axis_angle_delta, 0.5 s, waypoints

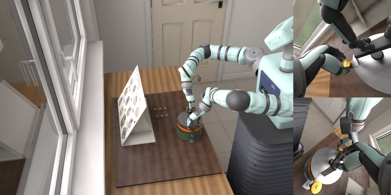R 458 -119 978, 0 0 -100, 6 100 0, 16, tips 13 25 104, 20 53 106, 5 54 105. L 464 -21 935, 0 0 -100, -93 -36 0, 28, tips 13 -20 104, 20 -60 105, 5 -61 105. Base. Camera 817 1013 1954, -8 -79 -61, -99 14 -4

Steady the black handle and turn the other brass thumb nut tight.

right position: -0.1 0.0 -1.1; rotation: -0.23 -0.03 0.97 0.9; gripper: 1.6; thumb: 0.0 0.0 0.0; index: 0.0 0.0 0.0; middle: 0.0 0.0 0.0
left position: 0.0 0.1 -0.7; rotation: 0.10 -0.10 0.99 0.4; gripper: 1.7; thumb: 0.0 -0.6 0.0; index: 0.0 0.7 0.0; middle: 0.0 0.7 0.0
base: 0.0 0.0 0.0
